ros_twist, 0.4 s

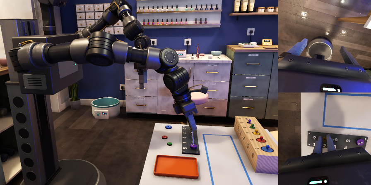R 769 -270 790, 33 11 -94, 30 -95 0, 15. L 526 29 881, 0 0 -100, 0 -100 0, 110. Camera 713 -1145 1182, -17 94 -28, 99 17 -2

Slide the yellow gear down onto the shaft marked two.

right_twist: {linear: {x: -0.001, y: 0.001, z: -0.005}, angular: {x: 0.00, y: 0.00, z: 0.00}}
right_gripper: {position: 0.000}
left_twist: {linear: {x: 0.000, y: 0.000, z: 0.000}, angular: {x: 0.00, y: 0.00, z: 0.00}}
left_gripper: {position: 0.110}
